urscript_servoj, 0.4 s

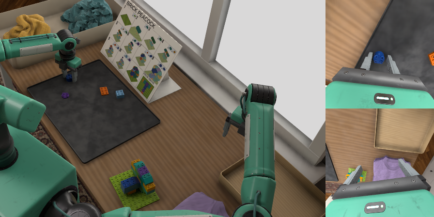R joints 104 57 -88 85 -83 105 -151, 623 -416 279, -1 0 -100, 0 -100 0, 110. L joints 75 53 -82 77 82 -84 30, 666 427 21, 0 0 -100, 11 -99 0, 43. Torso joints 529. Camera -204 -578 1225, 60 34 -73, 58 -81 10
servoj([1.8184, 0.9920, -1.5325, 1.4870, -1.4526, 1.8269, -2.6281]) # right
rq_move(0) # right
servoj([1.3155, 0.9260, -1.4388, 1.3484, 1.4333, -1.4640, 0.5290]) # left
rq_move(154) # left
set_torso([0.529])

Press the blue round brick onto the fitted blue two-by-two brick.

servoj([1.3148, 0.9256, -1.4387, 1.3467, 1.4336, -1.4648, 0.5273]) # left
rq_move(255) # left
